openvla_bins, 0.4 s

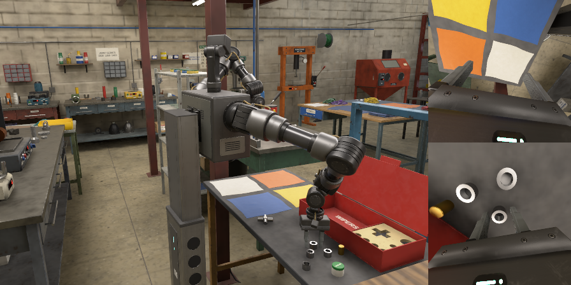R 409 418 1375, 2 97 25, -100 1 7, 45. L 243 -25 1917, 3 97 24, -93 11 -35, 110. Base. Camera 773, -3 -97 -25

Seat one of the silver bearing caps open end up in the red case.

128 128 128 128 128 128 5 128 128 128 128 128 128 255 128 128 128
